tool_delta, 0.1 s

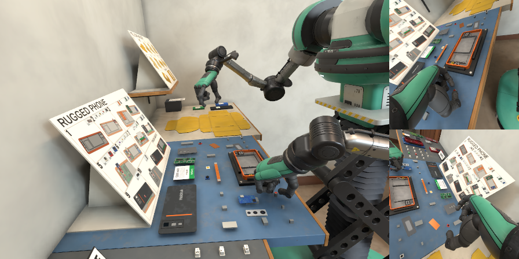R 50 183 825, 11 99 -12, -74 0 -68, 36, tips 15 12 112, 16 82 113, 6 43 74, -10 40 66, -21 39 60. L 178 342 449, 11 99 11, 71 0 -70, 4, tips 18 -33 106, 18 -61 108, 6 -43 74, -10 -40 66, -21 -39 60. Base. Camera 349, -3 32 95, 100 8 0

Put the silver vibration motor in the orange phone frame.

R500500500500500500499t500500500m500500499r500500500l500500500 L500501503500500500499t500501500i500500500m500499500r499500500l500500499 B500500500
